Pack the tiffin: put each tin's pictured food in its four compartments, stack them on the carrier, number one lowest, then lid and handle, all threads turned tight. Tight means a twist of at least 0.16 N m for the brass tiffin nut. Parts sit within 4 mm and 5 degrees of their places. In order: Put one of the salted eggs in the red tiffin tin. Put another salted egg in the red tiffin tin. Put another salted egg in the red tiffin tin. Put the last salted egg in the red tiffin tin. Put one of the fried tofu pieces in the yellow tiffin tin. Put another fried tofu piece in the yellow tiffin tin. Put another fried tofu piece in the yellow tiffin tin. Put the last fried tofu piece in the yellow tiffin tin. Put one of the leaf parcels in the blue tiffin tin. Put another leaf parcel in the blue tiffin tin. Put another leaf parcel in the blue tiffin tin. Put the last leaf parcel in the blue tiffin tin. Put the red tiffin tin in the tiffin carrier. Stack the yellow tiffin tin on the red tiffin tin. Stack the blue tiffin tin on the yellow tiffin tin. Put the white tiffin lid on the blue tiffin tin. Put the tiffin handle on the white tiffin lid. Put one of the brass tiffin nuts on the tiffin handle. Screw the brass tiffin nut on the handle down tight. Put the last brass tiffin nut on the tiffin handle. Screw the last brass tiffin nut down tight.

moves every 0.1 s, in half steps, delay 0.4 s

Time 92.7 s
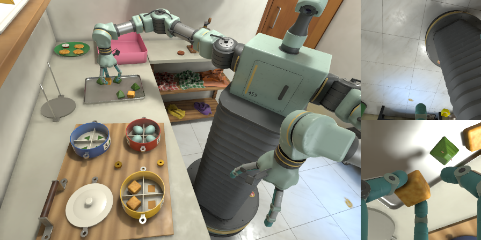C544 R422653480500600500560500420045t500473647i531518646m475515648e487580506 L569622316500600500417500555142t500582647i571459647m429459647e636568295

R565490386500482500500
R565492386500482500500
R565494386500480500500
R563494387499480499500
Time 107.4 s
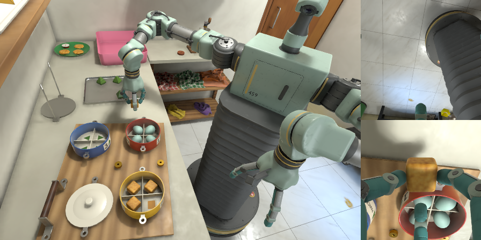C544 R464650427500600500597500475046t500472646i525515649m469518646e477583492 L569622316500600500417500555142t500582647i571459647m429459647e636568295

R543496374497478500500
R543496374500478500500
R544496372500476500500
R544498372500478500500
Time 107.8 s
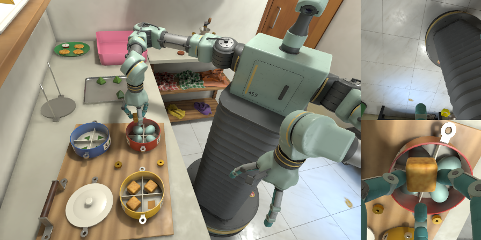C544 R471649403500600500599500490046t500472646i525515649m469518646e467589470 L569622316500600500417500555142t500582647i571459647m429459647e636568295

R543500374499478501500
R543502374499478501500
R543502374499478501500
R543504374500478500500
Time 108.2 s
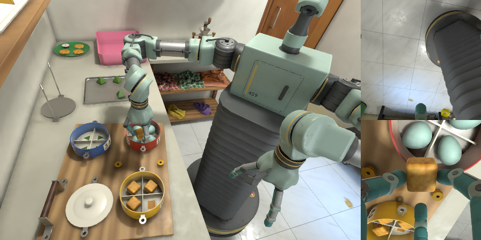C544 R478649379500600500600500504046t500472646i525515649m469518646e464592445 L569622316500600500417500555142t500582647i571459647m429459647e636568295

R544506375500478500500
R542506377497478500500
R541504384497478500500
R535504395497482500500
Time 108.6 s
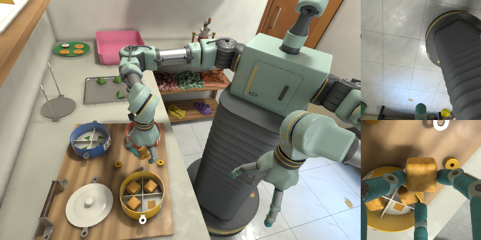C544 R486650356500600500598500518046t500472646i525515649m469518646e467593421 L569622316500600500417500555142t500582647i571459647m429459647e636568295

R527502421499486501500
R520502448499490501500
R509498475
hold
